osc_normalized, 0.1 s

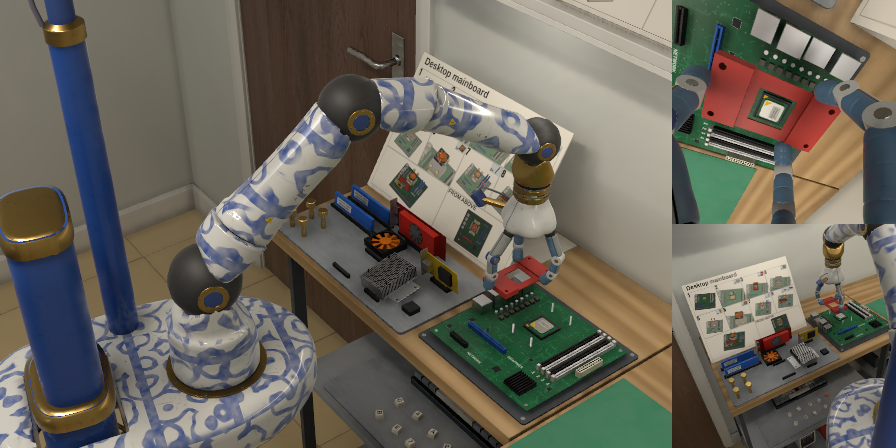R 598 -14 114, -1 1 -100, 99 16 -1, 83, tips 0 -71 148, 35 16 149, -34 19 149. Base. Camera -156 -1246 1212, 27 77 -57, 94 -35 -4

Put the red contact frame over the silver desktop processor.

[0.052, -0.086, -0.006, 0.000, 0.000, 0.000, 0.05, 0.000, 0.000, 0.000, 0.000, 0.000, 0.000, 0.000, 0.000, 0.000, 0.000, 0.000, 0.000]
